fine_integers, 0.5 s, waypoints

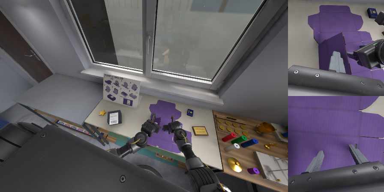R 532 -42 17, 30 12 -95, 37 -93 0, 75. L 495 67 110, 63 -14 -76, -25 -97 -3, 0. Base. Camera 120 29 864, 62 24 -74, 36 -93 0
53219,-4155,1717,-29862,-5731,-4932,7495,49517,6732,10960,28744,-3808,10555,0,0,0,0

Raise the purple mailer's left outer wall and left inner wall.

53049,-4344,531,-29959,-5599,-4735,7501,48274,11704,11959,28850,-3689,10537,0,2,0,6
